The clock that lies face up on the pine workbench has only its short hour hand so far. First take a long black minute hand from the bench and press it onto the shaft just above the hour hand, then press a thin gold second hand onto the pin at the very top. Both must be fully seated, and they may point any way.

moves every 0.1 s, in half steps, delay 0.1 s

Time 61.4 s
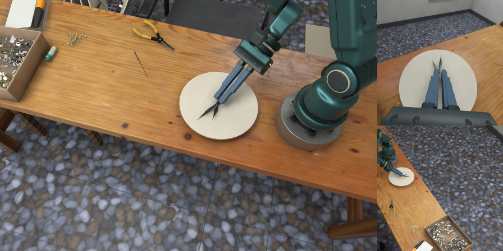C563 R521635338444564448432500573006

R501510501
R500508500
R500506500
hold
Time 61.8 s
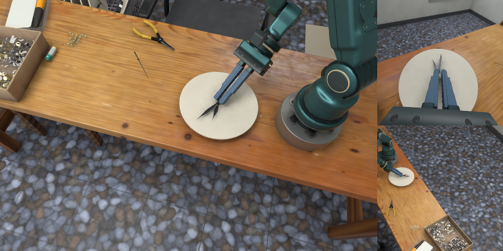C563 R521636338444564447432500573006

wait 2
R500508500
R500512500
R500514500
R499518501
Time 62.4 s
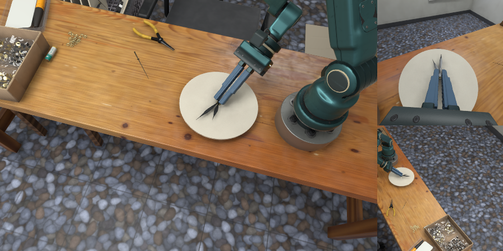C563 R522636338444563447432500573006

R499520501
R499522501
R500524500
hold
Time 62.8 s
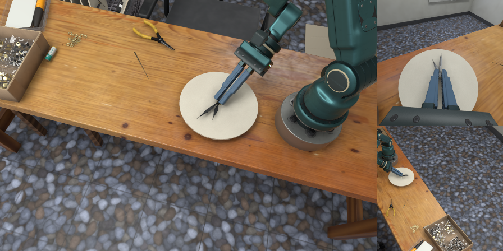C563 R522636338443562446431500573006

hold
hold
R497522500
hold
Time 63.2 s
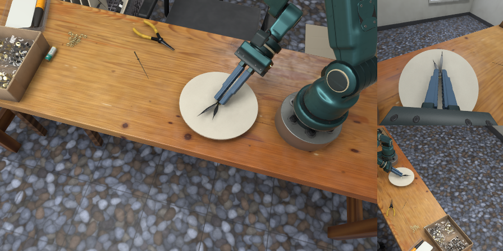C563 R522636338443562446431500573007

hold
hold
R497514500
R499506501
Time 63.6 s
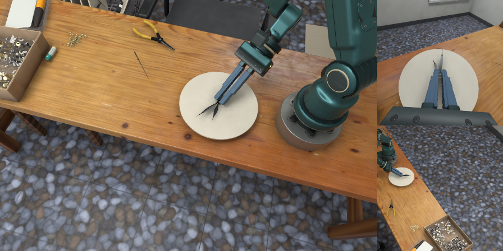C563 R522636338443562446431500573007

R500498500
R500490500503500495500
R499490499505500493500
R500492500508500491500
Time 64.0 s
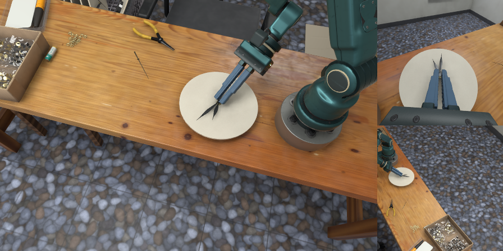C563 R522635338444564448432500573006

R500498500517500483500
R501502501523500474500
R501502501529500469500
R501502501530500468500
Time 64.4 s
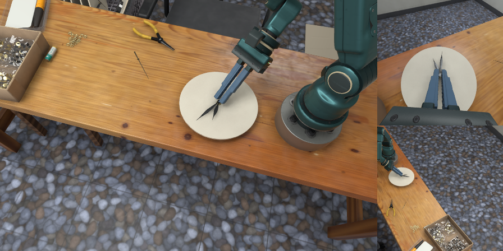C563 R522635338452574454431500573006

R501502501532500466500
R501502501532500466500
R501502504533500465500
R500502506532502466500
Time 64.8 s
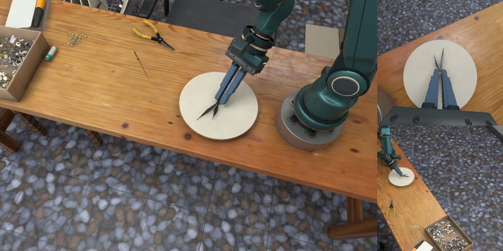C563 R522636339468590469431501572006

R498502504533502468500
R498502504533502468500
R499502501531502469500
R500502503530502471500
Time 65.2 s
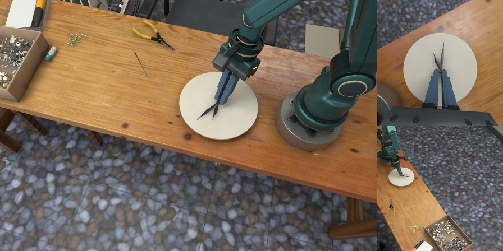C563 R523636339487598486431501572006

R500502503523502477500
R500502503516502485500
hold
hold
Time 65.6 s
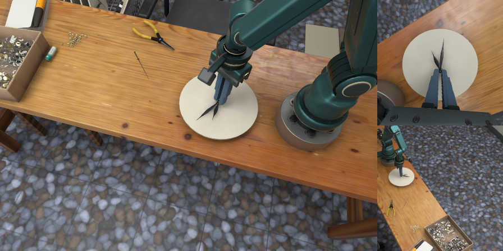C563 R522636339499600499432500573006

R500500500501500499500
hold
hold
hold
